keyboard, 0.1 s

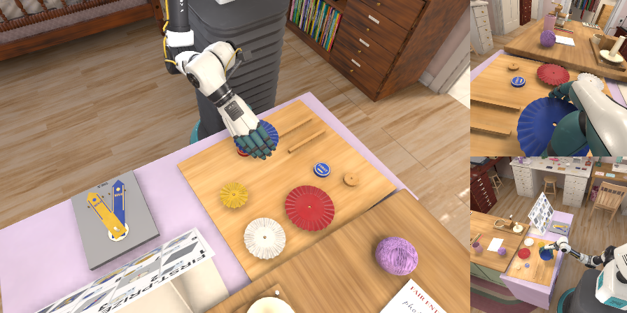R 58 605 470, 45 89 11, 40 -9 -91, 96, tips 15 -19 119, 21 104 124, 4 112 123, -13 113 119, -28 105 102. Base. Camera 693, -2 84 55, 100 2 0

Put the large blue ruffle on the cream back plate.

> a22 r1 s15 e3
